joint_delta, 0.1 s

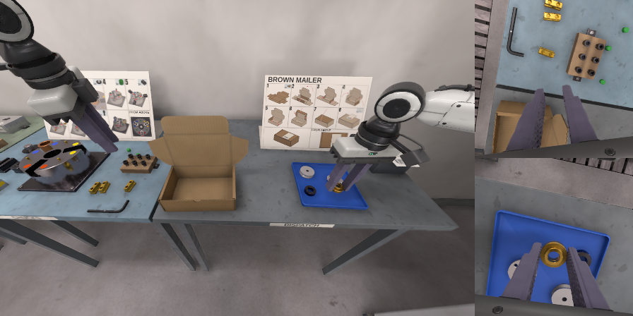R joints 117 67 -118 112 98 -83 46, 412 -334 73, 1 0 -100, 7 100 0, 37. L joints 123 51 -110 93 105 -88 -35, 514 295 200, 17 -1 -99, 95 28 16, 26. Torso joints 343. Base. Head -5 43. Camera 152 -8 457, 73 -7 -68, -9 -100 0

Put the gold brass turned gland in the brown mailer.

R528422509491554493555485 L501500500500500499500500 T499 B500500500
